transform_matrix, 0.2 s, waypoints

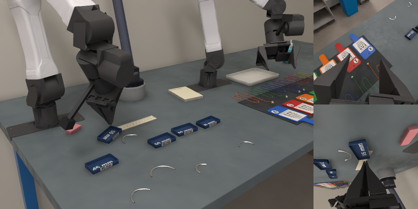R 213 -182 41, -30 46 -84, -86 -52 2, 2. L 314 359 129, 57 -42 -71, -69 -71 -14, 75. Camera 857 -477 381, -76 52 -39, 56 83 1
right matrix: 0.423 -0.856 -0.296 0.213 -0.721 -0.516 0.462 -0.182 -0.548 0.018 -0.836 0.041; gripper: 0.002
left matrix: 0.442 -0.691 0.572 0.314 -0.569 -0.709 -0.417 0.359 0.693 -0.141 -0.707 0.129; gripper: 0.075

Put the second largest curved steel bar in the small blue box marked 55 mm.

right matrix: 0.376 -0.882 -0.284 0.222 -0.746 -0.469 0.472 -0.177 -0.549 0.035 -0.835 0.038; gripper: 0.022
